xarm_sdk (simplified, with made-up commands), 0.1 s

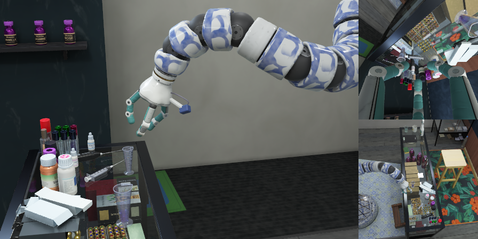R 720 -427 197, 27 -35 -90, 96 11 25, 43, tips 0 -30 146, 26 15 146, -26 15 146. Camera 1123 479 572, -47 -81 -34, -87 50 0
arm.set_servo_cartesian([720.2, -427.0, 196.9, 164.7, 21.3, 90.9])
arm.set_gripper_position(259)
arm.move_thumb(0.0, -29.9, 146.4)
arm.move_index(25.7, 14.6, 146.4)
arm.move_middle(-25.7, 14.5, 146.4)

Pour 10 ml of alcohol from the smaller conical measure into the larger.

arm.set_servo_cartesian([716.9, -449.2, 185.5, 162.4, 19.0, 78.6])
arm.set_gripper_position(261)
arm.move_thumb(0.0, -30.1, 146.5)
arm.move_index(26.0, 14.7, 146.5)
arm.move_middle(-26.1, 14.6, 146.5)
